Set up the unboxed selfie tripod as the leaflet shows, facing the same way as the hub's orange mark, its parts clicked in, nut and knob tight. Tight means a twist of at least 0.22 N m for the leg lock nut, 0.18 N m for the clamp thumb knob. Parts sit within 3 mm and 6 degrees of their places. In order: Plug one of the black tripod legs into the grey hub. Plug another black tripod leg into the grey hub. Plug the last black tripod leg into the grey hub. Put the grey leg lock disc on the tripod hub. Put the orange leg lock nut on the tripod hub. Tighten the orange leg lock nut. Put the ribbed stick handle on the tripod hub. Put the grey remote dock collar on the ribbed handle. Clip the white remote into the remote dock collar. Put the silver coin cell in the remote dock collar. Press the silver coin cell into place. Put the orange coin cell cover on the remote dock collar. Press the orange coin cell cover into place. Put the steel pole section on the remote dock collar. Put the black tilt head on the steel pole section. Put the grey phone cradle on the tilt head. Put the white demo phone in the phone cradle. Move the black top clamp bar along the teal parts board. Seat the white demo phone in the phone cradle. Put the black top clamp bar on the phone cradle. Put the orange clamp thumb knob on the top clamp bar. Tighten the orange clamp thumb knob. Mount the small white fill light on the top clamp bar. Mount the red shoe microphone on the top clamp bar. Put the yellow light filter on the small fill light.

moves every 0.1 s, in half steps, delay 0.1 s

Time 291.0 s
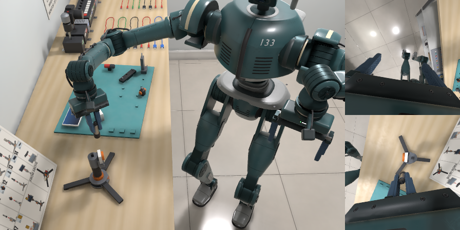C545 R434704424509598481414498449015e444673505 L576668379500600499415501553110e650626389

R486510451494530496500
R491520478496516498500
R496520494
R500512500
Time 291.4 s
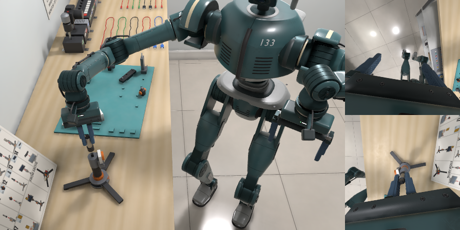C545 R431705412508597475404501473015e446674495 L576668379500600499415501553110e650626389

R500504500
hold
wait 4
R500502500
R500506502496500502500
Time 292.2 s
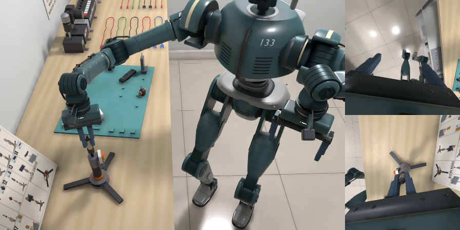C545 R431706412508597475404501473015e446674495 L576668379500600499415500553110e650626389

R500510502
R500510502
R500510500
R500510502
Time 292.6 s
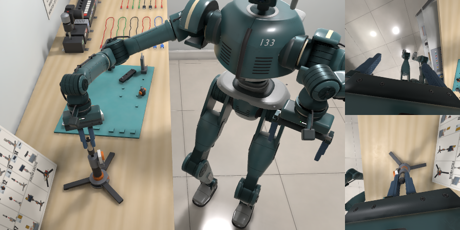C545 R431708413507596473404499473015e446676497 L576668379500600499415500553110e650626389

R500510502
R500510500
R500514500
R500514500
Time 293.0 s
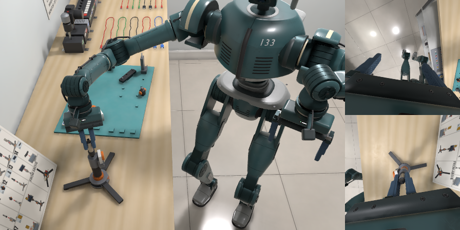C545 R431710413507596473404499473015e446676497 L576668379500600499415500553110e650626389

R500510500
R500508500
R500510500
R500512502e498498504
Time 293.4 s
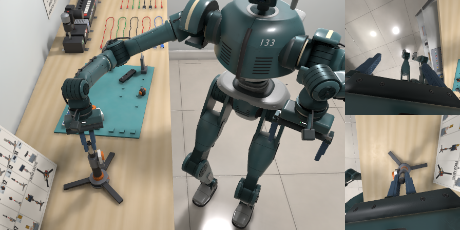C545 R431712413507596473404499473015e447677497 L576668379500600499415500553110e650626389

R500516502
R500522500
hold
R500522502
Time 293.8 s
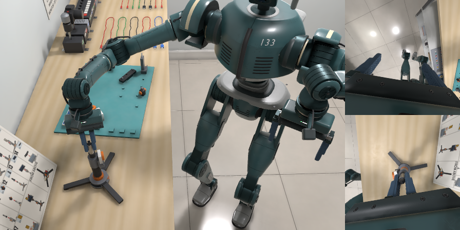C545 R431712413506596473404499473015e446677498 L576668379500600499415500553110e650626389

hold
hold
R498502498500500500500
hold
hold
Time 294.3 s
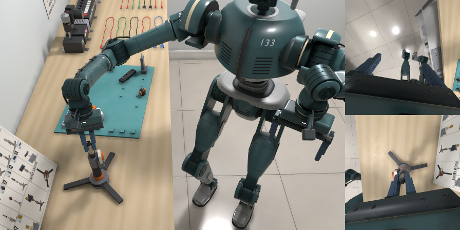C545 R431712413507596473404499473015e446677498 L576668379500600499415500553110e650626389

hold
R500500500500500500500
hold
hold
hold
